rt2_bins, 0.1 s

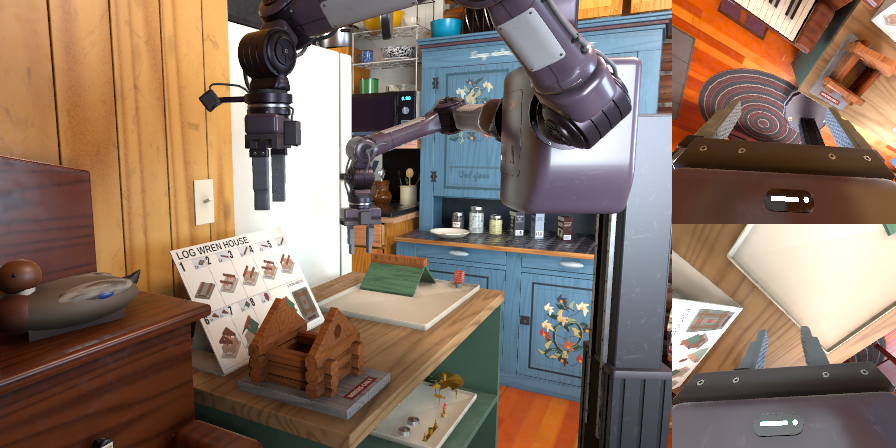R 450 -423 202, 0 0 -100, -92 -40 0, 42. L 553 306 422, 0 0 -100, 0 -100 0, 110. Base. Camera 384 1102 499, 9 -99 -14, -100 -9 -1

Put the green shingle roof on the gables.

0 121 110 128 129 128 138 157 128 128 128 128 128 128 0 128 128 128
